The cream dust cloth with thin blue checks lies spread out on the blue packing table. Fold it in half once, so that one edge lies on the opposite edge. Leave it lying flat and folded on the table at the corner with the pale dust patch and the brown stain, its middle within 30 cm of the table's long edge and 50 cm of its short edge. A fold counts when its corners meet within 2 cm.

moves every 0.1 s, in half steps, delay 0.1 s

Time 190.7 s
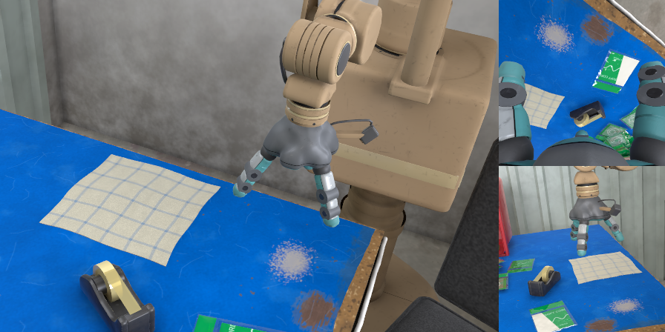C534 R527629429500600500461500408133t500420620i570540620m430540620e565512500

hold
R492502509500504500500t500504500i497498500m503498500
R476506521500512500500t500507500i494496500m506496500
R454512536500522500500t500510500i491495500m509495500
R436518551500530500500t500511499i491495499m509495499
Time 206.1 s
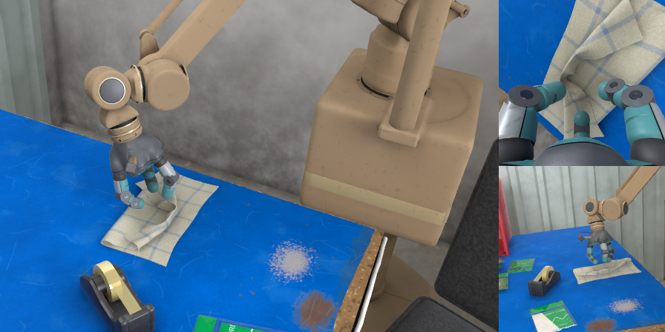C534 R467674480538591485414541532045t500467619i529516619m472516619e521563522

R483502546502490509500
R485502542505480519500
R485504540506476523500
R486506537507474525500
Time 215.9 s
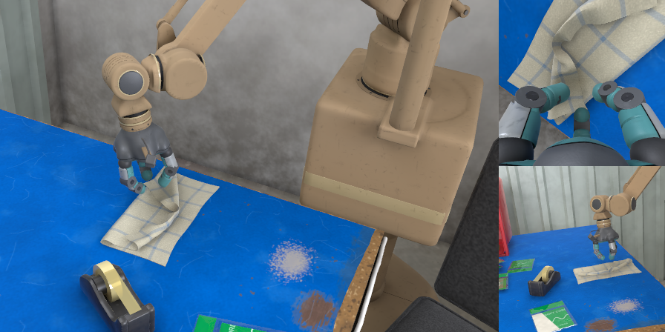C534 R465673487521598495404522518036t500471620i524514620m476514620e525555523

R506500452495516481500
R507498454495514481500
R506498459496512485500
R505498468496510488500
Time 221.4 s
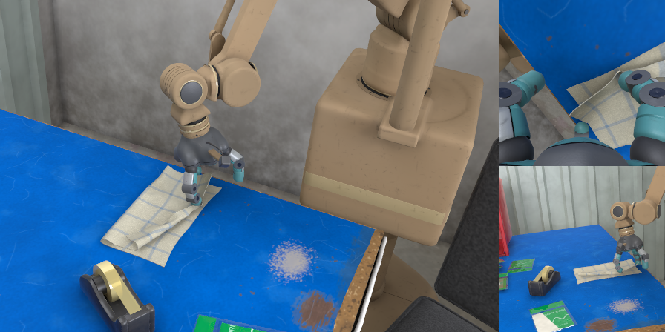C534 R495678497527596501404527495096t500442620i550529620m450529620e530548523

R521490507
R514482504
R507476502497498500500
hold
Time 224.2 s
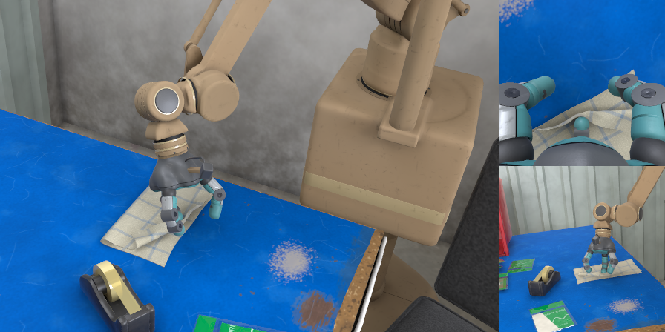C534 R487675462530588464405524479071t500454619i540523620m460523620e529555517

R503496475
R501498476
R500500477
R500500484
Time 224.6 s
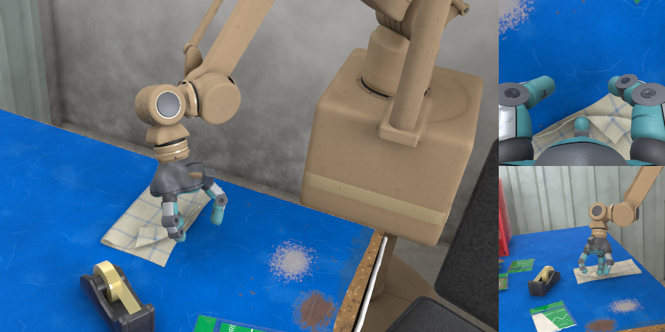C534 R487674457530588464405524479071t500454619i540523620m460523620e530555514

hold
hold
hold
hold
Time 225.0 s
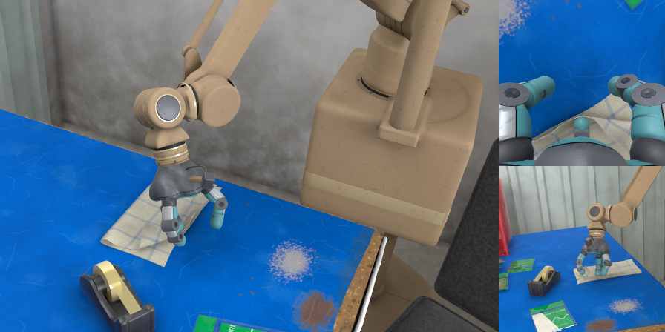C534 R487674455530588464405524479071t500454619i540523620m460523620e530555514

hold
hold
hold
R493498513508504504500t500497500i503502500m497502500
R484496528515510509500t500493500i506504500m494503500
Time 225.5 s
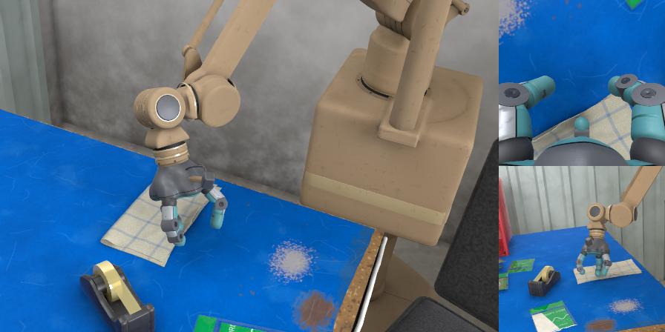C534 R487674455530588463405524479071t500454619i540523620m460523620e530555514

R478496540521516514500t500492500i507504500m493504500
R476496544524518514500
R476498547527518515500
R474498548527518515500
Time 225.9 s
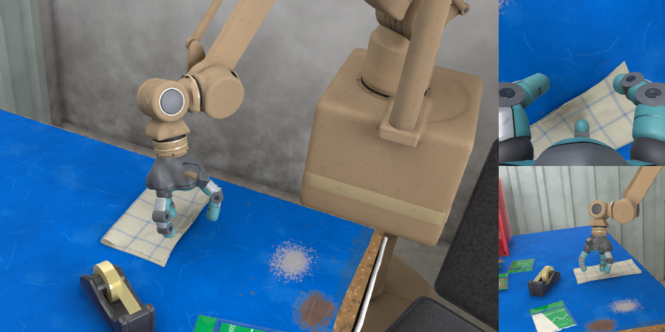C534 R483673462520594473402518491084t500447619i545526620m455526620e532552515

R472502548527518515500
R472506548525518516500
R473512547524518514500
R478518543523516513500
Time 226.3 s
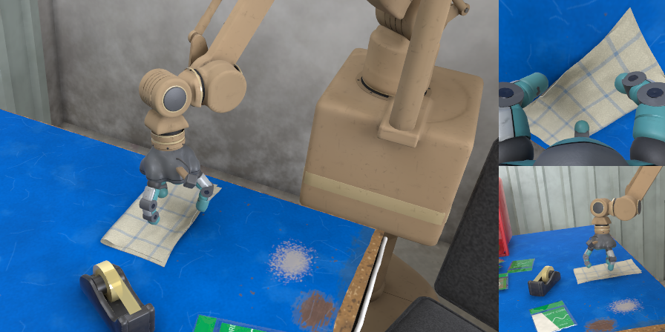C534 R477674472507599489401508507087t500446619i547527620m453527620e533549516

R485524530515510509500
R492526516
R498526507
R498524501
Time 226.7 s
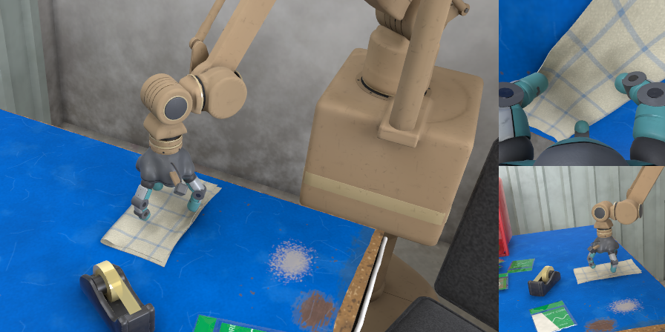C534 R474679479500600499401500515087t500446619i547527620m453527620e531552516

R500516500
hold
R500502500500500500500
hold
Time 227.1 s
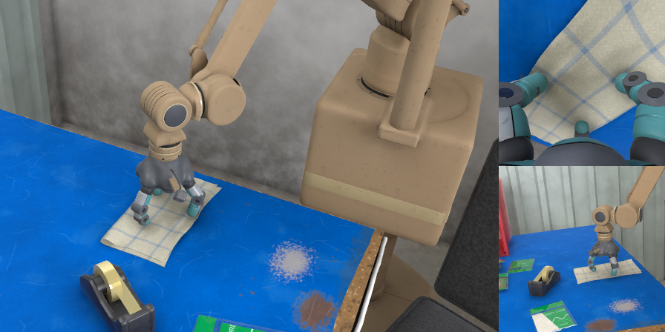C534 R473682479500600500401500515087t500446619i547527620m453527619e530554515

R502502499
R512502496
R521502491
R536502484i501500500
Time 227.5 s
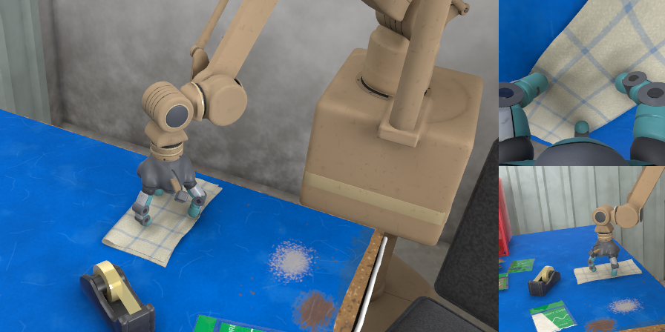C534 R475682478500600500401500515088t500446619i547527620m453527619e530554515

R548502480
R555502477t500500501
R555502477
R555502477
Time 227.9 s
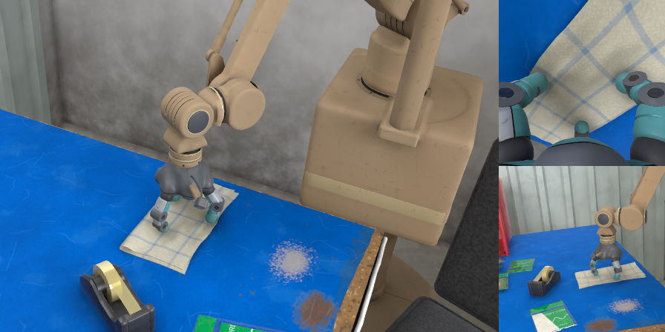C534 R484682474499600500401499515088t500446620i547527620m453527619e534552512

R557502475
R557502475t500499500
R555502477
R555502477
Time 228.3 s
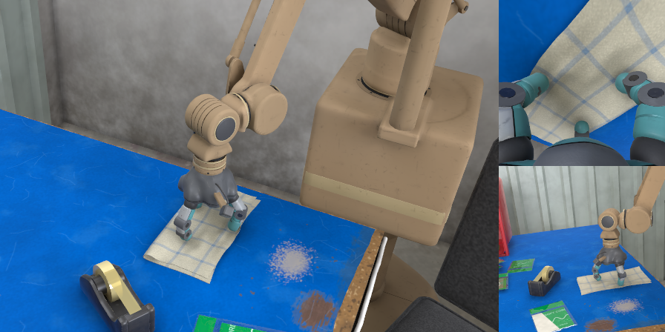C534 R495682470500600500401500515087t500446620i547527620m453527619e538550508

R555502477
R554502475t500499500
R553502476
R542502482t500498500
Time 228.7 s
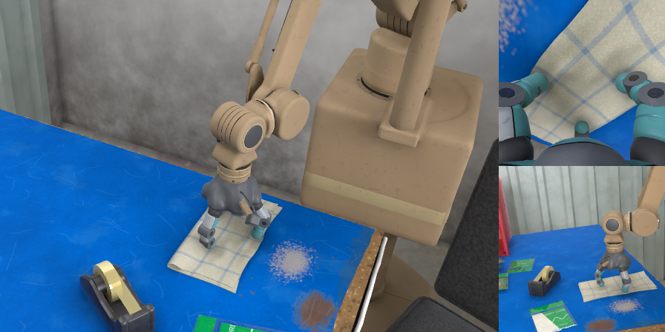C534 R506682465500600500401500515088t500446620i547527620m453527619e543549504

R529502488m500500501
R515502493
hold
hold
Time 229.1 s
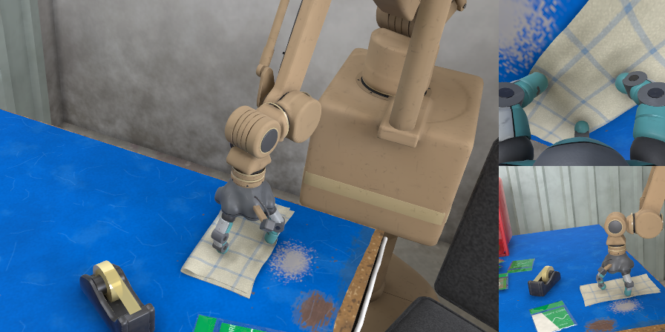C534 R511682463500600500401500515089t500445620i547527620m452528620e546548502

hold
R498482501
R495460507
R488442514t500501500m501500500
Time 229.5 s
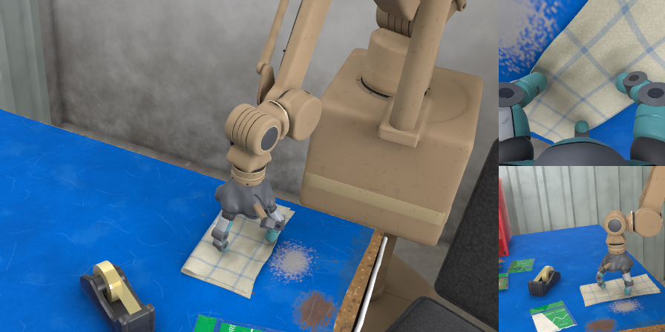C534 R511679463500600500401500515089t500445620i547527620m452527620e547547502

R479434522m500500499
R462434535
R447434549
R439434555
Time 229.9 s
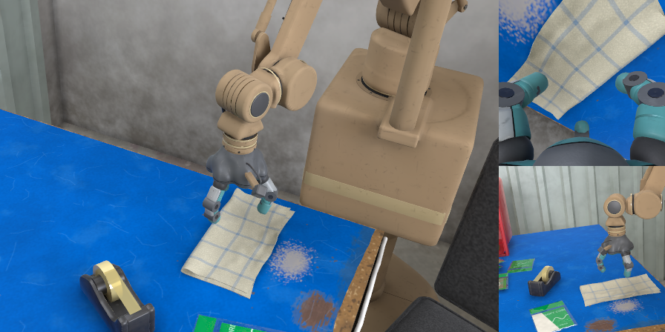C534 R505666469500600500401500515088t500445620i547527620m453527620e550537511

R439436555
R442440553
R449448548
R462462535
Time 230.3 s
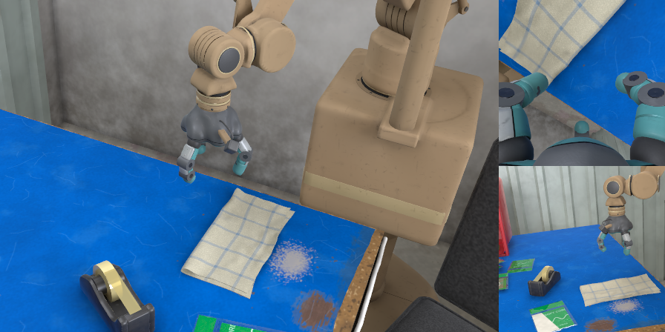C534 R493653480500600500401500515088t500445620i547527620m453527619e551530522

R476476521
R490488510
hold
hold
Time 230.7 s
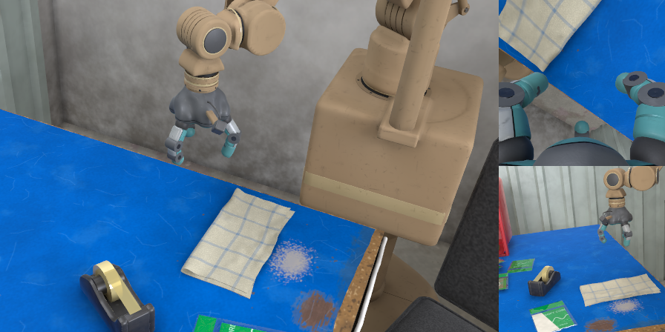C534 R488648484500600500401500515088t500445620i547527620m453527619e551527527

hold
hold
hold
hold
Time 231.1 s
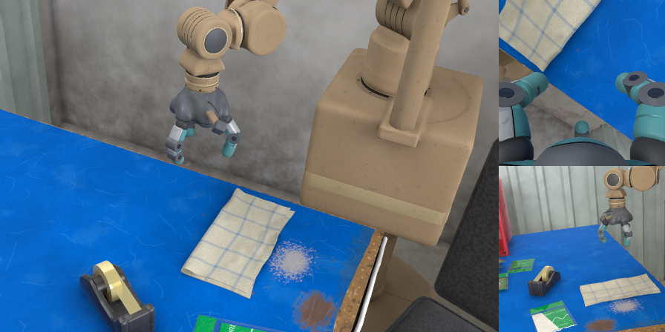C534 R488648484500600500401500515088t500445620i547527620m453527619e551527527

hold
hold
hold
hold
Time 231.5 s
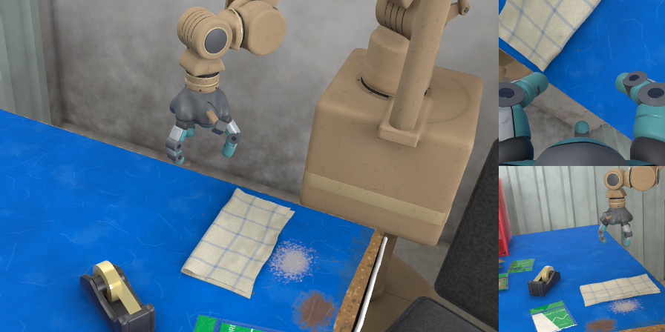C534 R488649484500600500401500515088t500445620i547527620m453527619e551527527

done
